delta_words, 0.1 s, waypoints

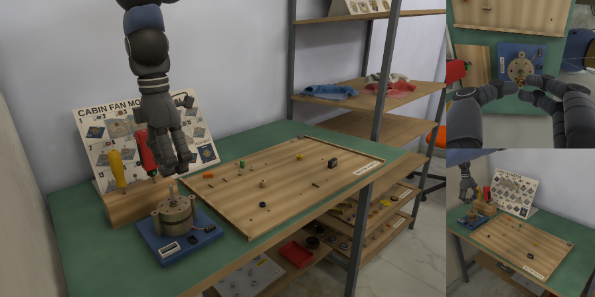R -141 273 539, 1 100 -1, 58 -1 -81, 4, tips 0 -15 159, 15 16 161, -15 6 159. Base. Camera 445, -3 39 92, 100 7 0

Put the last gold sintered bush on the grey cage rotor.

R left 9 down 14 near 5 tipleft 1 close 4t500503498i500495498m500499500 B499500500
